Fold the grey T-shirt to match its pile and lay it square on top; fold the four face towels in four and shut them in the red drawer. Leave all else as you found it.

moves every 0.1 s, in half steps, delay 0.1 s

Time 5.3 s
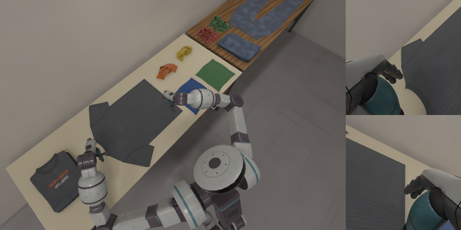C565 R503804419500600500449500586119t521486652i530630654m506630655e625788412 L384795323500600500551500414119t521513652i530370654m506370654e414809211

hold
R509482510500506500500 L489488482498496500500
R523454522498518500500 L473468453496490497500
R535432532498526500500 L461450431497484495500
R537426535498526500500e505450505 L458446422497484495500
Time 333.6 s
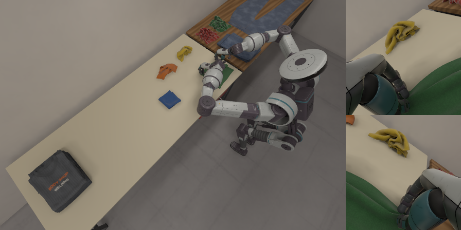C565 R626837562497600503427496568003t522548652i530571653m506572653e756773582 L587836522498600502574503432002t522451651i530429653m506428653e567769395

R500480500 L500478500i500505499
R500480500t500506499 L500480500
R498482502e498484500 L500484500t500495498m500502499
R500488500m500498499 L500490500t500494498i499506498
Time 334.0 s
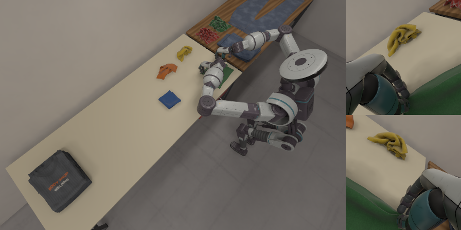C565 R626833562497600503427496568002t522548652i530570654m506571653e756772582 L587832522498600503574504432001t522450652i530429654m506429653e567767394

Rt500507498i500494498 Lm500502500
hold
Rm500498500
hold
hold
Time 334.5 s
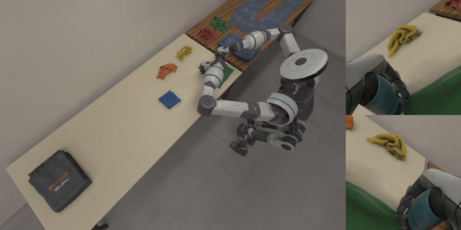C565 R626832562497600503427496568001t522548652i530570654m506570654e756770582 L587831522498600502574503432000t521450651i529429654m506431653e567766394

Rm500498499 L500498498
R500498500
hold
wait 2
R497468504 L498468502e500478498
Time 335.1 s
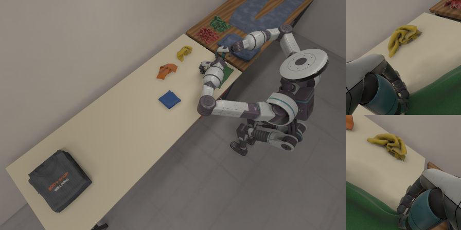C565 R626832562497600503427496568001t522548652i530570654m506570653e756770582 L587831522498600502574503432000t521450651i529429654m506431653e567766394

R494434509 L495434503e502464500
R490414512 L493412505e502458498
R490418512 L493418505e504464503
R485420516 L488420510e504462503
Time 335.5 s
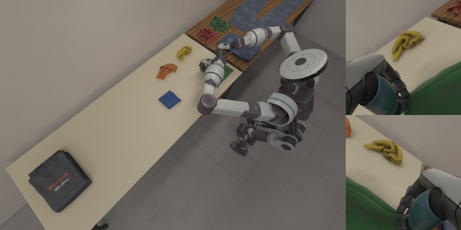C565 R624821563497600503427496568001t522548652i530570654m506570653e756766582 L586820523498600502574504432000t521450651i529429654m506431653e567761394

R483420519 L484424513e505462507
R478424521 L481422519e505464509
R476424522 L476424522e506466515
R471426526 L471428526
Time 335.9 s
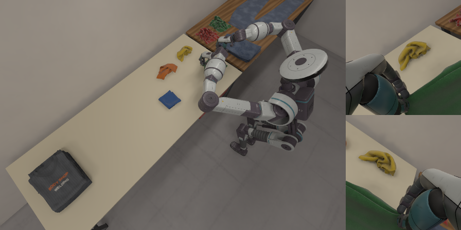C565 R621805567497600503427496568001t522548652i530570654m506570653e753758582 L583804525498600503574504432000t521450651i529429654m506431653e568753395

R469428529 L467428529t501494498
R469434529 L466434531e509468522
R466432531e469472493 L466434535e506476513
R464434535e467472490 L463434536e511468532
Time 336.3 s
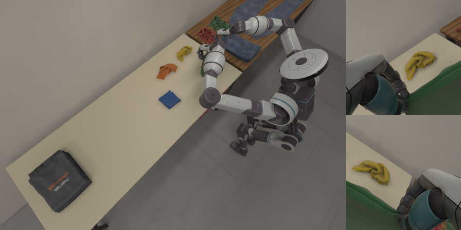C565 R615790572497600502427496568001t522548652i530570654m506570653e748753580 L577789531498600502574503432000t521450651i529429654m506431653e570747399

R460434536e461468489 L460434536
R459440538e461474489 L459438540
R462448536e463480490 L459450538
R473468526e477484492 L473468526
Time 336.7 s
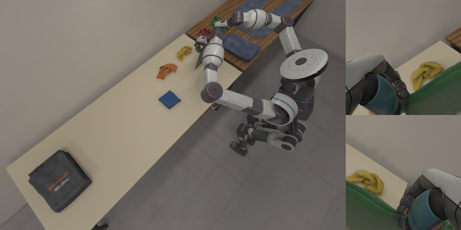C565 R607777580498600502427497568001t522548652i530570654m506570653e740747578 L569776538498600502574503432000t521450651i529429654m506431653e572741406

R488486510e492492497 L488484510
hold
hold
hold
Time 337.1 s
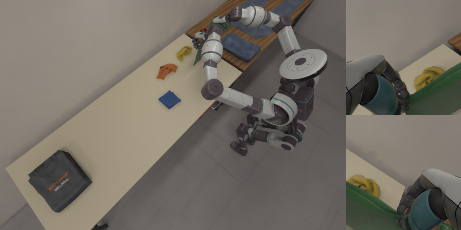C565 R603773583498600503427496568001t522548652i530570654m506570653e737745577 L565772542498600502574503432000t521450651i529429654m506431653e573739409

hold
R498502502 L498502502
R500502502
L500502500
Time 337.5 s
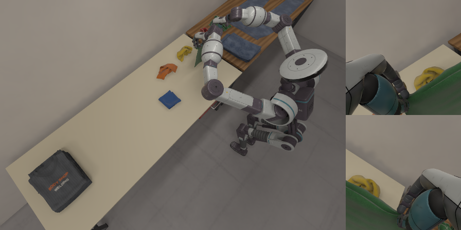C565 R603773583497600503427496568001t522548652i530570654m506570653e737745577 L565772542498600502574503432000t521450651i529429654m506431653e573740409

hold
hold
hold
hold
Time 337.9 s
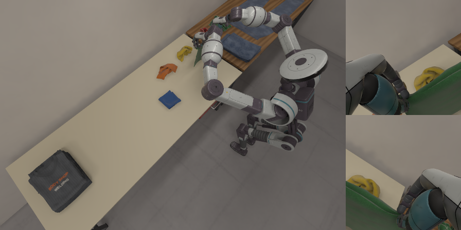C565 R603773583497600503427496568001t522548652i530570654m506570653e737745578 L565772542498600502574503432000t521450651i529429654m506431653e573740409

hold
hold
hold
hold
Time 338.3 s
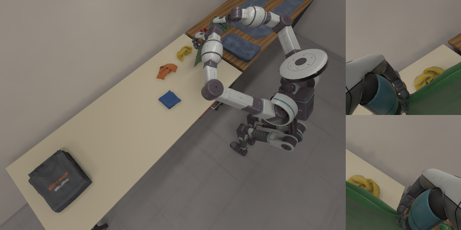C565 R603773583497600503427496568001t522548652i530570654m506570653e737745578 L565772542498600502574503432000t521450651i529429654m506431653e573740409

hold
hold
hold
hold
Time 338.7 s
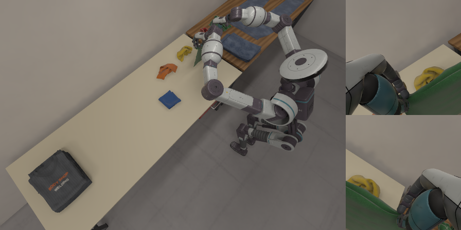C565 R603773583497600503427496568001t522548652i530570654m506570653e737745578 L565772542498600502574503432000t521450651i529429654m506431653e573740409

hold
hold
hold
hold
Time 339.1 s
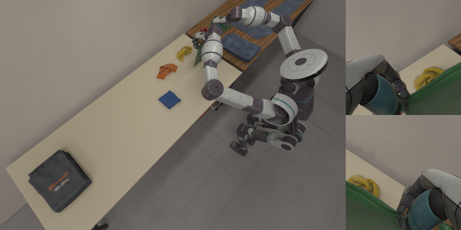C565 R603773583497600503427496568001t522548652i530570654m506570653e737745578 L565772542498600502574503432000t521450651i529429654m506431653e573740409

hold
hold
hold
hold
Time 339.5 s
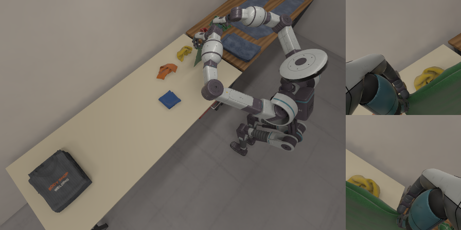C565 R603773583497600503427496568001t522548652i530570654m506570653e737745578 L565772542498600502574503432000t521450651i529429654m506431653e573740409

hold
hold
hold
hold
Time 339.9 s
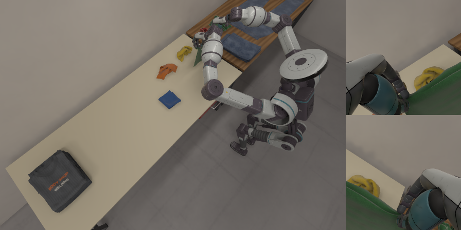C565 R603773583497600503427496568001t522548652i530570654m506570653e737745578 L565772542498600502574503432000t521450651i529429654m506431653e573740409

hold
hold
hold
hold
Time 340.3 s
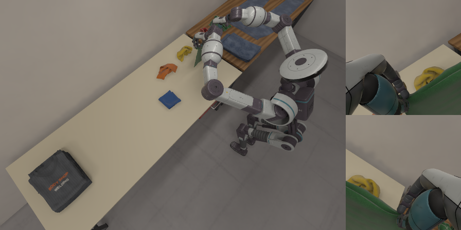C565 R603773583497600503427496568001t522548652i530570654m506570653e737745578 L565772542498600502574503432000t521450651i529429654m506431653e573740409

hold
hold
hold
hold
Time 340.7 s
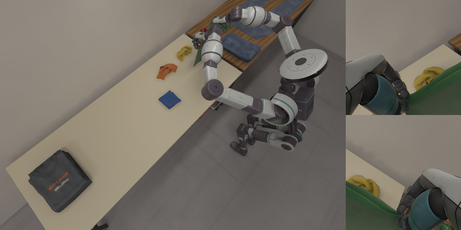C565 R603773583497600503427496568001t522548652i530570654m506570653e737745578 L565772542498600502574503432000t521450651i529429654m506431653e573740409

hold
hold
hold
hold
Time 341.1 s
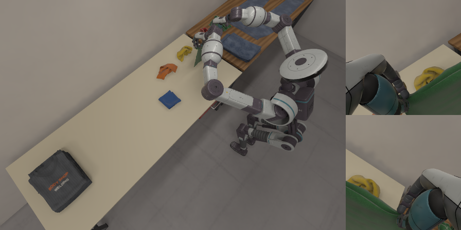C565 R603773583497600503427496568001t522548652i530570654m506570653e737745578 L565772542498600502574503432000t521450651i529429654m506431653e573740409

hold
hold
hold
hold
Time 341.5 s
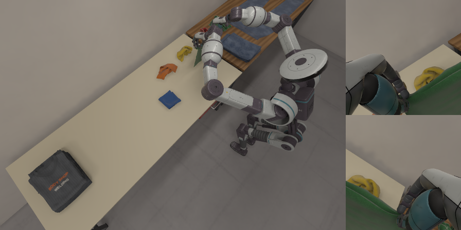C565 R603773583497600503427496568001t522548652i530570654m506570653e737745578 L565772542498600502574503432000t521450651i529429654m506431653e573740409

hold
hold
R514514486 L514512486
R529528474 L529526472
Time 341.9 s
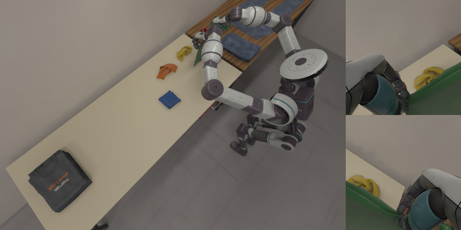C565 R603773583497600503427496568001t522548652i530570654m506570653e737745578 L565772542498600502574503432000t521450651i529429654m506431653e573740409

R536536465 L536536465
R536534467 L536534465
R536536467e534512506 L536536467e493508470
R536538469e534508506 L534536467
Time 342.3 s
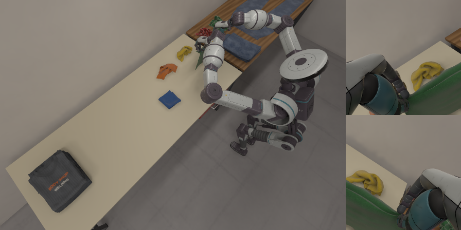C565 R610779577497600503427495568001t522548652i530570654m506570653e743748579 L572778536497600503574504432000t521450651i529429654m506431653e571743404

R534536467 L536536467
R534536467 L536538467
R534538469 L534538467
R536538469 L534536469
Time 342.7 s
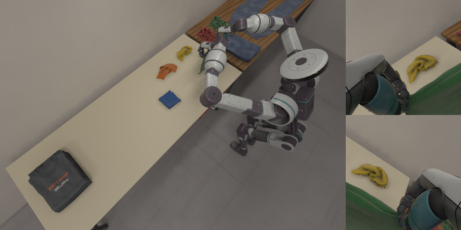C565 R617787570497600503427495568001t522548652i530570654m506570653e749751580 L579786529497600503574504432000t521450651i529429654m506431653e570745398

R536536469 L534536469
R536534467e528512503 L534536467e497508479
R534536467e526510502 L536536467
R536536467e526512502 L536534465
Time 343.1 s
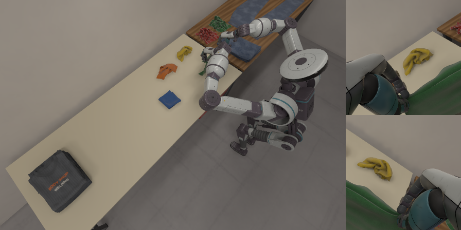C565 R624794564497600503427496568001t522548652i530570654m506570653e755754581 L586793523497600503574504432000t521450651i529429654m506431653e569748393

R536534467e526512502 L536534465
R536536467e522512500 L536534467
R536534467e520508499 L536532467
R536532467 L536530465
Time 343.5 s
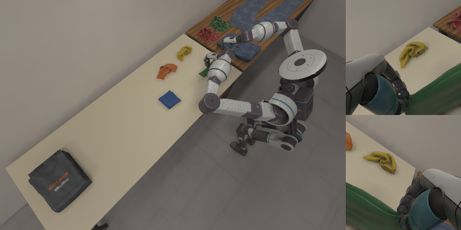C565 R631802557497600503427496568001t522548652i530570654m506570653e760757582 L593801516497600503574504432000t521450651i529429654m506431653e568751389

R538538466498500498500 L538540464
R534530467 L536532467
R536532467 L536532467
R531530471 L531530471
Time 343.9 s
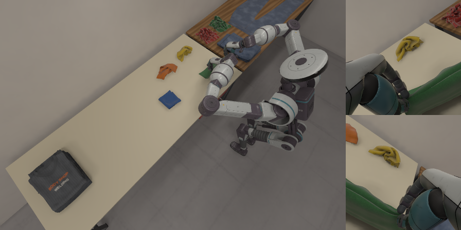C565 R639808550497600503427496568001t522548652i530570654m506570653e765760582 L601807509497600503574504432000t521450651i529429654m506431653e568753386

R509520493 L508520491
R481512519 L481512517e499500506
R462508534e478496500 L462508534
R460510536 L459510538
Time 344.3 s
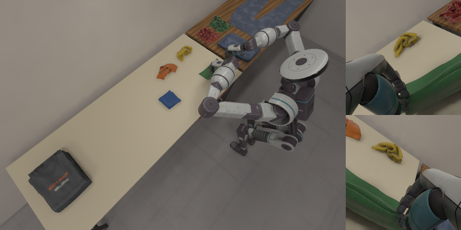C565 R641813548497600503427496568001t522548652i530570654m506570653e766762582 L603811507497600503574504432000t522450651i529429654m506431653e568755386

R462508534 L462508536
R466514533 L466514533
R466516533 L466516533
R466522533 L464520531
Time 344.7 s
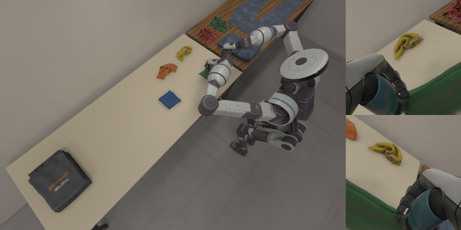C565 R633815555498600502427497568001t522548652i530570654m506570653e761763582 L595814514498600502574503432000t521450651i529429654m506431653e568756389

R468526531e482508501 L467526529
R471526528e484506501 L471526528e500514514
R483516517 L481518517e500504510
hold
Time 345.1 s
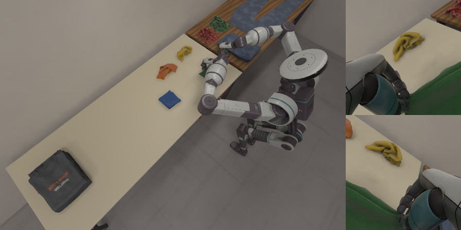C565 R627820562498600502427497568001t522548652i530570654m506570653e757764582 L589819520498600502574503432000t521450651i529429654m506431653e567760393

hold
hold
hold
R498502500
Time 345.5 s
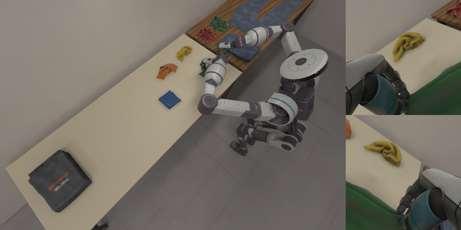C565 R626820562498600502427497568001t522548652i530570654m506570653e757765582 L588819521498600502574503432000t521450651i529429654m506431653e568759393

hold
hold
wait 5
R500498498 L502498498
R508484491 L510486491
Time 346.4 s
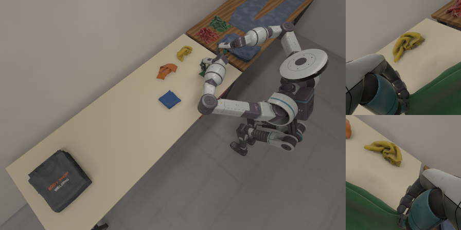C565 R626821562498600502427497568001t522548652i530570654m506570653e756765582 L587819521498600502574503432000t521450651i529429654m506431653e568759393

R517470483 L517472483
R527466474 L526466476
R531474471 L531472473
R534484469 L534482469
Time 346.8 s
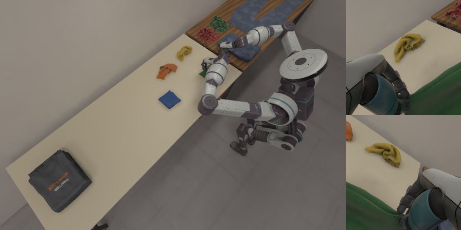C565 R628816559497600502427496568001t522548652i530570654m506570653e758763582 L591815518497600503574504432000t521450651i529429654m506431653e568758391

R536492469e522490500 L534490467e503486484
R536496467 L534496467
R536496467 L536498467
R536504467 L536504467
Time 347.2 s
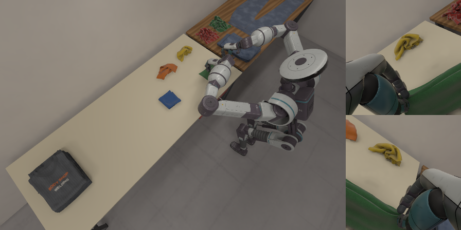C565 R636813553497600503427496568001t522548652i530570654m506570653e763762582 L598812512497600503574504432000t521450651i529429654m506431653e568756388

R531512471 L531512471
R510520489 L510518489
R488522512 L488522512
R474526524e486504502 L476524524e500508512
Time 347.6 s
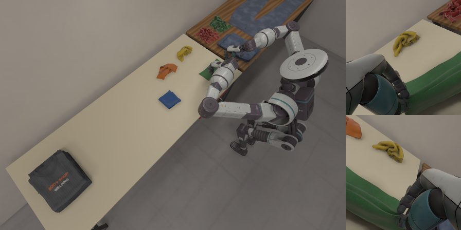C565 R641815547497600503427496568001t522548652i530570654m506570653e766763582 L603814506497600503574504432000t521450651i529429654m506431653e567757386

R473526526 L473526526e500504512
R476524524 L474524522
R476522522 L476526520
R476526522 L476526520
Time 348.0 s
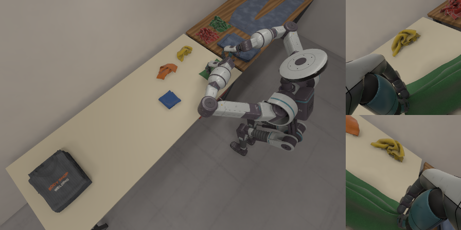C565 R636820552498600502427497568001t522548652i530570653m506570653e763764582 L598819511498600502574503432000t521450651i529429654m506431653e567759388

R476526522 L476526522
R476528522 L476528522
R479526519 L478526521
R487516514 L486516512
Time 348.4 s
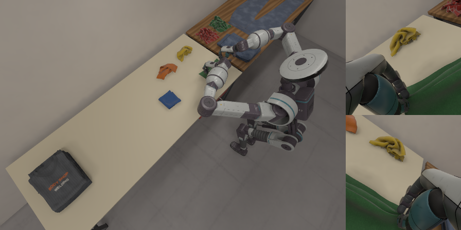C565 R631826557498600502427497568001t522548652i530570654m506570653e760767582 L593825516498600502574503432000t521450651i529429654m506431653e567762391

hold
hold
hold
R500500500 L500500500
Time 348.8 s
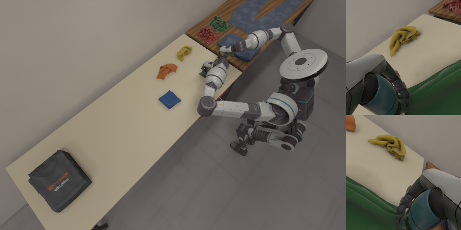C565 R630828559498600502427497568001t522548652i530570654m506570653e759769582 L592827517498600502574503432000t521450651i529429654m506431653e567764391

hold
hold
hold
hold
R512484492 L510486489
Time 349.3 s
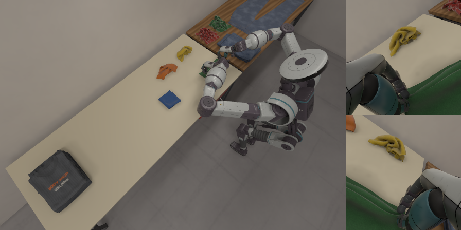C565 R629828559498600502427497568001t522548652i530570654m506570653e759769582 L592827517498600502574503432000t521450651i529429654m506431653e567764391

R521470481e514482500 L519472481e502476488
R529462474e518476499 L529462474e500474486
R529464472 L529462474
R529470472 L529468472
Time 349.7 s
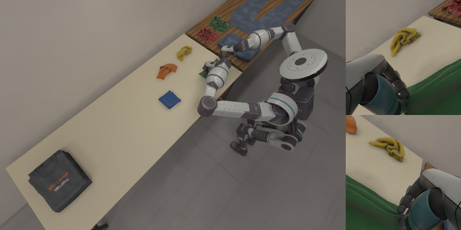C565 R633823556497600502427496568001t522548652i530570654m506570653e761766582 L595822514497600503573504432000t521450651i529429654m506431653e567760389

R529472474 L529470474
R531476471 L531474471
R532480469 L531480471e500484486
R529492474e512492498 L527494474
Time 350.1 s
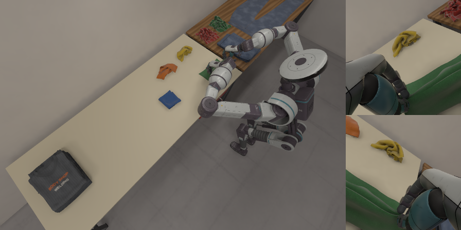C565 R639817550497600503427496568001t522548652i530570654m506570653e765764582 L601816509497600503574504432000t521450651i529429654m506431653e567758386

R521508481e514498500 L521508481
R517514485e510500500 L519516485
R514520488 L514518486
R500516500 L500516500
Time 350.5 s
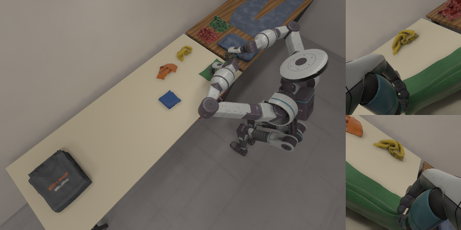C565 R644817545497600502427496568001t522548652i530570654m506570653e768763582 L606816504497600503574504432000t521450651i529429654m506431653e567757385

R484518513 L483518515
R474520524 L474522524
R471526526 L472526524
R476526524 L474524522
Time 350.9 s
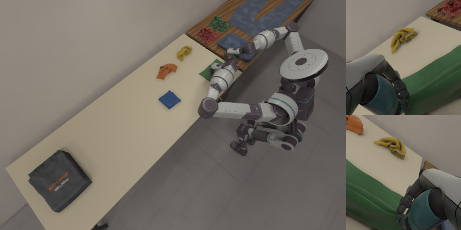C565 R642821547498600502427497568001t522548652i530570654m506570653e766765582 L604820506498600502574503432000t521450651i529429654m506431653e567759386

R478526523 L476526520
R478526521e486508500 L478526521
R478528521e486506500 L478528521
R478528521 L478528521
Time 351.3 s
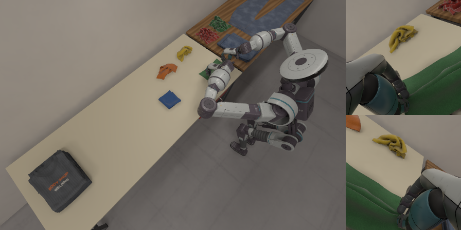C565 R637826552498600502427497568001t522548652i530570654m506570653e763768582 L599825510498600502574503432000t521450651i529429654m506431653e567763388

R480528521 L481530519
R488518512 L486518512
hold
R500498500
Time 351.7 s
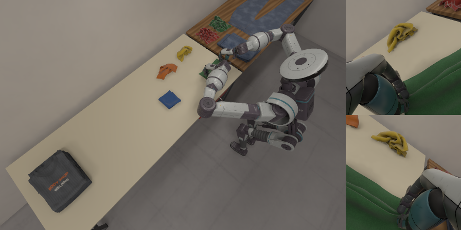C565 R633832556498600502427497568001t522548652i530570653m506570653e761770582 L595831514498600502574503432000t521450651i529429654m506431653e567765390

hold
R500500500
hold
hold
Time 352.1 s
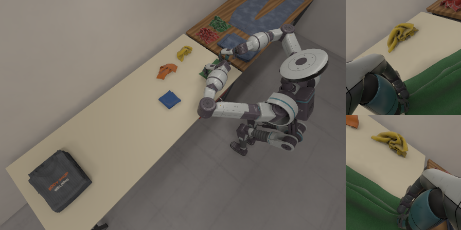C565 R633832555497600502427497568001t522548652i530570654m506570653e761770582 L595831514498600502574503432000t521450651i529429654m506431653e567765390

L500500500
hold
R498500502 L498502502
R495504503 L493504505
R493506505 L490506509e499496504
R493508507 L490508511
